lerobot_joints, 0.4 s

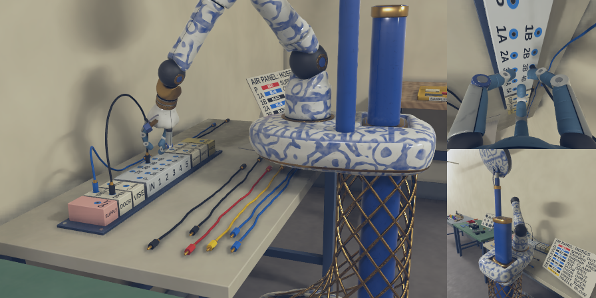R joints -56 37 -23 115 -24 26 95, 481 183 123, 34 -26 -91, 73 -53 42, 24, tips 0 -20 147, 18 10 147, -18 10 147. Torso joints 595. Base. Camera -128 1542 530, 27 -92 -27, -96 -28 -3
{"j1.pos": -55.6, "j2.pos": 37.1, "j3.pos": -23.4, "j4.pos": 114.7, "j5.pos": -24.0, "j6.pos": 25.7, "j7.pos": 94.8, "grip.pos": 17, "thumb_x.pos": 0.0, "thumb_y.pos": -19.9, "thumb_z.pos": 146.5, "index_x.pos": 17.7, "index_y.pos": 9.9, "index_z.pos": 146.8, "middle_x.pos": -17.8, "middle_y.pos": 10.2, "middle_z.pos": 147.1, "t1.pos": 595.1, "forward.pos": 0.0, "left.pos": 0.0, "turn_left.pos": 0.0}

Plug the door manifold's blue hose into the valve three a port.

{"j1.pos": -53.8, "j2.pos": 36.9, "j3.pos": -22.3, "j4.pos": 114.6, "j5.pos": -25.3, "j6.pos": 26.8, "j7.pos": 90.5, "grip.pos": 17, "thumb_x.pos": 0.0, "thumb_y.pos": -19.6, "thumb_z.pos": 146.5, "index_x.pos": 17.8, "index_y.pos": 10.0, "index_z.pos": 146.9, "middle_x.pos": -17.7, "middle_y.pos": 10.0, "middle_z.pos": 147.1, "t1.pos": 595.2, "forward.pos": 0.0, "left.pos": -0.1, "turn_left.pos": 0.0}
